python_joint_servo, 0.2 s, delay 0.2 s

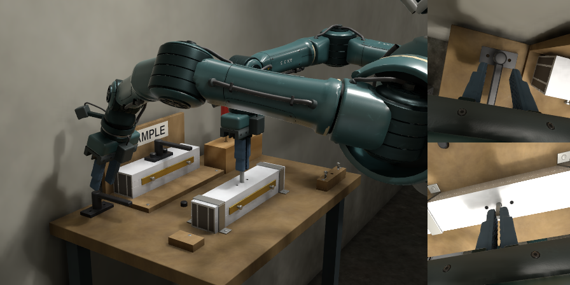R joints 97 15 -97 93 -84 84 -103, 438 -2 100, 0 0 -100, 1 -100 0, 6. L joints 103 24 -123 64 -81 54 41, 663 203 77, 37 1 -93, 2 -100 0, 34. Torso joints 369. Base. Camera -158 971 497, 54 -79 -29, -82 -57 0
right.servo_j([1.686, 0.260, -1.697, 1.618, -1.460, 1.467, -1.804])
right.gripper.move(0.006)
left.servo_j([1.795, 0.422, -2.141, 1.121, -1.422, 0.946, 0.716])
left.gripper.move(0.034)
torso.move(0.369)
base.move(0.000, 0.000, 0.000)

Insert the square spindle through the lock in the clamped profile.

right.servo_j([1.668, 0.259, -1.710, 1.619, -1.479, 1.450, -1.802])
right.gripper.move(0.000)
